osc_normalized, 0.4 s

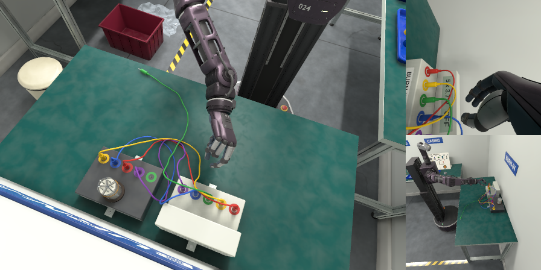R 668 -205 169, 70 -29 -65, 63 69 37, 17, tips 12 25 104, 20 54 106, 5 55 105, -8 34 55, -18 33 50. Base. Camera 876 -210 713, -44 -5 -90, -23 97 6

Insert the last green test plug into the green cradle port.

[-0.452, -0.463, 0.027, 0.217, -0.078, -0.241, 0.58, 0.000, 0.000, 0.000, 0.000, 0.000, 0.000, 0.000, -0.006, -0.001, 0.000, 0.000, 0.000, 0.000, 0.000, 0.000, 0.000, 0.000, 0.000]
